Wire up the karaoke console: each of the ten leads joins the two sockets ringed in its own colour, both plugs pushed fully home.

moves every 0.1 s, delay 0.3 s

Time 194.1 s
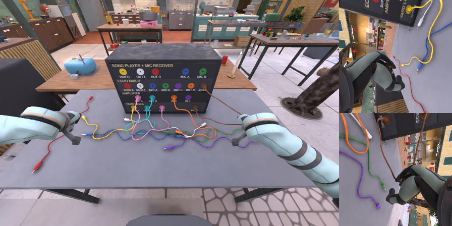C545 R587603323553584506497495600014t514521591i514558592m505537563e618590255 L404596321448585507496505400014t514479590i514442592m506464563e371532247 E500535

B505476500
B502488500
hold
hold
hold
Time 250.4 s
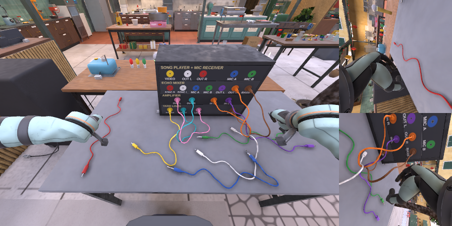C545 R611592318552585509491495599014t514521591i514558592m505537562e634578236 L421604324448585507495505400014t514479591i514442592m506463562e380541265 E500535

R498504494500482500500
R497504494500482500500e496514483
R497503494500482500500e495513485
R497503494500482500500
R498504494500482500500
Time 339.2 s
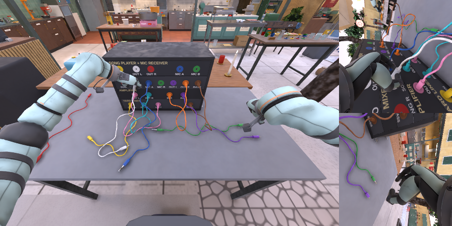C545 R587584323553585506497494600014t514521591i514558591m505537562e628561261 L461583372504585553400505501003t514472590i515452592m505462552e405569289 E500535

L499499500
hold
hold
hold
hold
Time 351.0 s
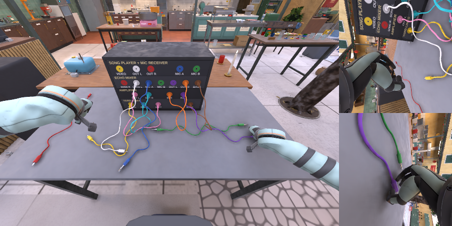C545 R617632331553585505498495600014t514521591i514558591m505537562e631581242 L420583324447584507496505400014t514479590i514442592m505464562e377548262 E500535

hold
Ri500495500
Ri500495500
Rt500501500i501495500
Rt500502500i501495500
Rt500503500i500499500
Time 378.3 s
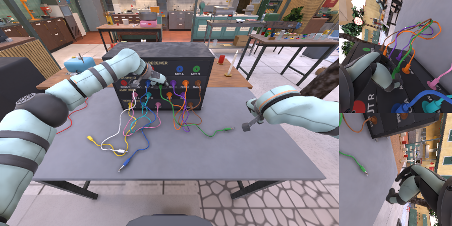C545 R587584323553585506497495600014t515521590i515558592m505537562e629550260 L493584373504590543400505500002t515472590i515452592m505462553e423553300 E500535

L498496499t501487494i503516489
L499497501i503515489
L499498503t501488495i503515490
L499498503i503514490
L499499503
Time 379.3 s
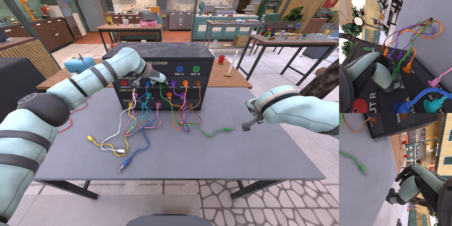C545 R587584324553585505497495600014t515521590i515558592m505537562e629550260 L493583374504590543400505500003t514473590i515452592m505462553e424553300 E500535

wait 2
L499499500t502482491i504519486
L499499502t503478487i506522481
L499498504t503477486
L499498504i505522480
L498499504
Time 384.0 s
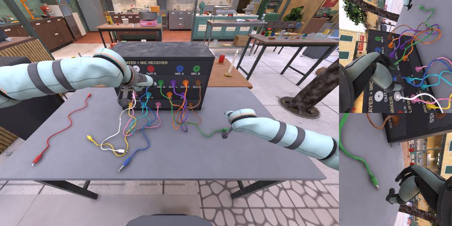C545 R583616340552585512485496599014t515521590i515558592m505537562e623572266 L476572348477584548415506448014t515479590i515442591m505464562e399536285 E500535

L468502484499482501500
L466504485500481500500
L465505485500481500500
L464507484499482501500
L463509484499482501500
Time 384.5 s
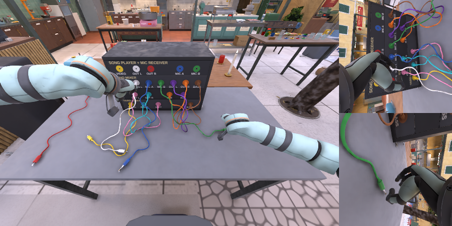C545 R582622342552585512485495599014t515521590i515558592m505537562e621576267 L458572340462585537437506422014t515479590i515442591m505464562e391532277 E500535

L462511485500482500500
L461512485500482500500
L462512484499482501500
L465511485499483501500
L471508488500486500500
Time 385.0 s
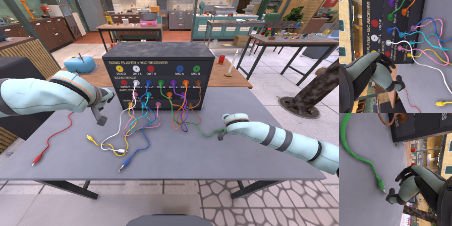C545 R582622342552585512485495599014t515521590i515558592m505537562e621576267 L438577331452585522467506406014t515479590i515442591m505464562e384531268 E500535

L479505492500490500500
L490502496
hold
hold
hold
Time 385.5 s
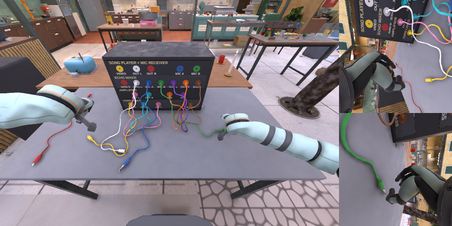C545 R582622342552585512485495599014t515521590i515558592m505537562e621576267 L420583324448585508495506400014t515479590i515442591m505464562e379532260 E500535

hold
L501498498
L501498498500499500500
hold
hold
R500510499500499500500
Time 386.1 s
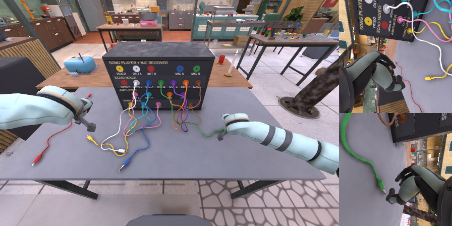C545 R582622342552585512485495599014t515521590i515558592m505537562e621576267 L420583324447585507495506400014t515479590i515442591m505464562e379532259 E500535

R500521499500498500500
R500523499
R500519499
R500510499
hold
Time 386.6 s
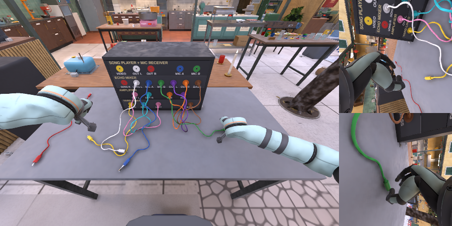C545 R582628342552585513483495598014t515521590i515558592m505537562e620578267 L420583324447585507496505400014t515479590i515442591m505464562e379532260 E500535

hold
Rt500503500i500497500
Rt500505500i500495500
Ri500495500
Ri500495500
Ri501495500
Rt500501500i501495500
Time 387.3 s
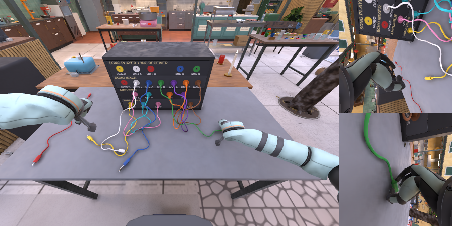C545 R582632342552585513483495598011t515523590i515556592m505537562e620581266 L420583324447585507496505400014t515479590i515442591m505464562e379532260 E500535

Rt500502500i501495500
R500499499t500499499i500499499
Rt500502498i500497497m500500499
Rt501506497i501494496m500500497
hold
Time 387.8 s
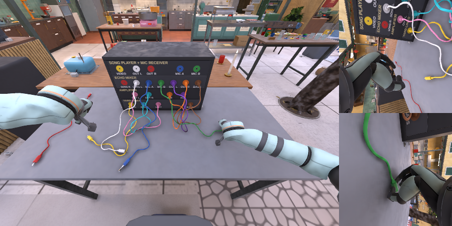C545 R582632342552585513483495598005t515526591i515550592m505537562e620581266 L420583324447585507496505400014t515479590i515442591m505464562e379532260 E500535

Rt501507498i501493498m500500497
Ri501493497m500500497
Rt500507497
Rt500508497i501492496m500500497
R500496499t501510496i502491495e499496503
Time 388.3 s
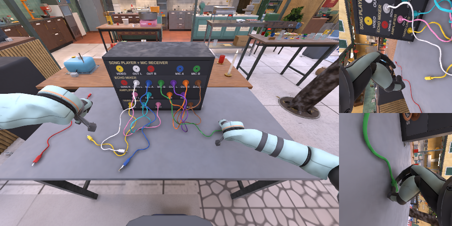C545 R582632342552585513483495598004t515527590i515549591m505537559e620581266 L420583324447585507496505400014t515479590i515442591m505464562e379532260 E500535

R500484499t502516492i503485491m500500498
R499470499t502519489i504482488m500500498
R497460498500497500500i504482487
R494454497500494500500t503519489i504482487m500501498
R487453496500489500500
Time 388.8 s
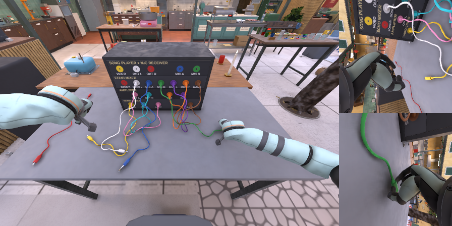C545 R582630342552585513483495598003t515527590i516548592m505537555e620579267 L420584324447585507496505400014t515479590i515442591m505464562e379532260 E500535

R482452494500485500500
R480452493500482500500
R479453493500481500500e504472500
R479453493500481500500
R479454494500481500500
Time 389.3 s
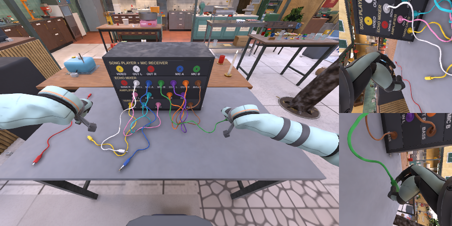C545 R576606341549584521467495594002t515528590i515548592m505538553e624567267 L420584324447585507496505400014t515479590i515442591m505464562e379532260 E500535

R479457496500481500500
R480460498499481501500
R480465501499482501500
R479471504500482500500
R480478508501481500500
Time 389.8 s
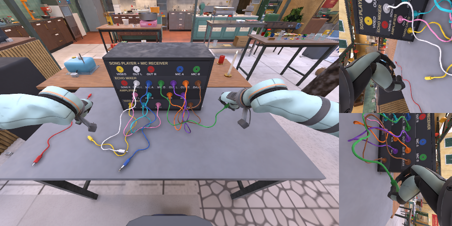C545 R564582339539584538436495577002t515528590i515548592m505538553e625554267 L420584324447585507496505400014t515479590i515442591m505464562e379532260 E500535

R480484512500481501500
R480487514500481501500
R480489515500481500500
R480490516501481500500
R480490516501482500500
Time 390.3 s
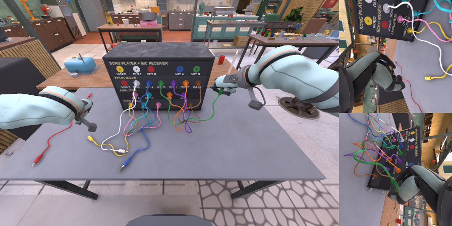C545 R553568343523585548413495550002t515528590i515548592m505538553e621551272 L420584324447585507496505400014t515479590i515442591m505464562e379532260 E500535

R480490516501482500500
R481491517500482500500
R485496522500486500500
R491501527501491500500
R496504527501496500500
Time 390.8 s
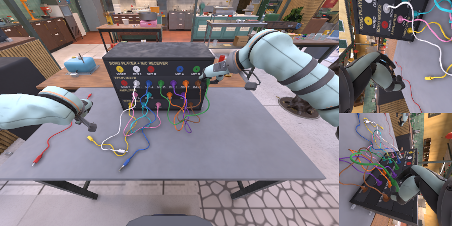C545 R541563353505585553401495516002t515528590i515548592m505538553e612554283 L420584324447585507496505400014t515479590i515442591m505464562e379532260 E500535

R500505523
R501503513
hold
hold
Rt501518490
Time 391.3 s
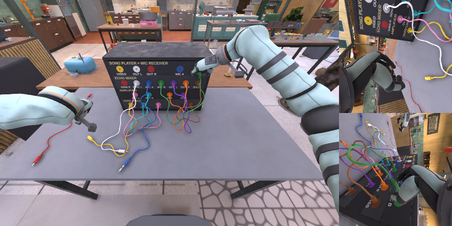C545 R536564366496585553400495500002t515528590i515548592m505538553e600555291 L420584324447585507496505400014t515479590i515442591m505464562e379532260 E500535

hold
hold
R501499499
hold
hold
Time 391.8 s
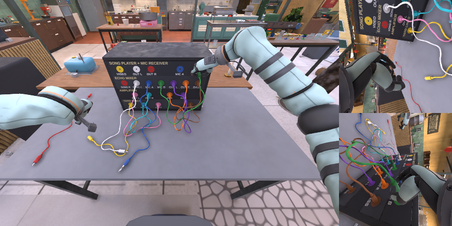C545 R536564368497585553400495501002t515528590i515548592m505538553e599556292 L420584324447585507496505400014t515479590i515442591m505464562e379532260 E500535

hold
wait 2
R500499500498500500500
R500500502496500500500
R500500503496500500500
R500500503496500500500
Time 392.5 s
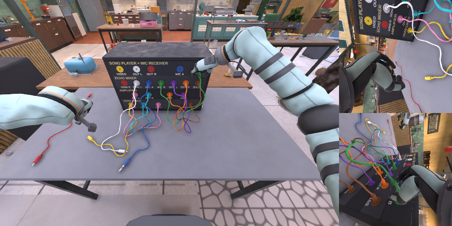C545 R536565368497585553400495501002t515528590i515548592m505538553e599556292 L420584324447585507496505400014t515479590i515442591m505464562e379532260 E500535

R500500502496500500500
R500500502496500500500
hold
R500498499499500500500
hold
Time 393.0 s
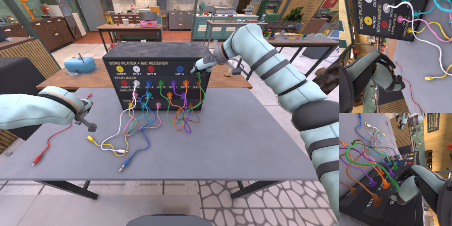C545 R536566370496589546400495501002t514528590i515548592m505538553e595554294 L420584324447585507496505400014t515479590i515442591m505464562e379532260 E500535

hold
R501499499
R501499500
R501499501
R500498502
R500498503
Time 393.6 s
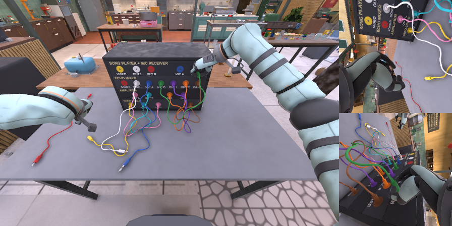C545 R536566370496590544400495501002t514528590i515548592m505538553e594553294 L420584324447585507496505400014t515479590i515442591m505464562e379532260 E500535

R500498503t503518491i505481486
R501497503
R501496503
R501496503
hold
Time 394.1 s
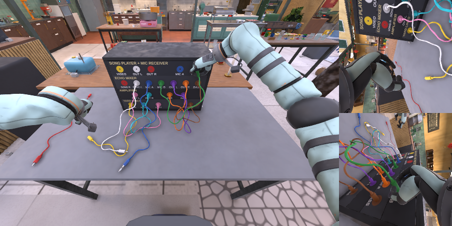C545 R536566372496590544400495501002t514528590i515548592m505538553e592553295 L420584324447585507496505400014t515479590i515442591m505464562e379532260 E500535

hold
hold
hold
hold
hold
